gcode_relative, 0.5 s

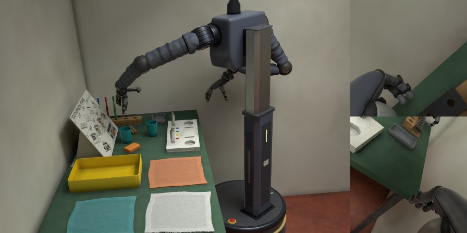R 249 -60 78, 0 0 -100, 71 70 0, 96, tips 15 -12 123, 21 106 124, 4 106 125, -13 107 122, -28 104 102. L 602 410 66, 11 14 -99, -78 63 0, 47, tips 14 -16 124, 24 -77 125, 6 -77 125, -10 -41 66, -21 -39 60. Base. Camera -1300 1572 906, 71 -59 -38, -66 -75 -7

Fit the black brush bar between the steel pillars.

T2 G91 G1 X2.6 Y3.1 Z-11.7 A0.0 B0.0 C0.0 S46.5
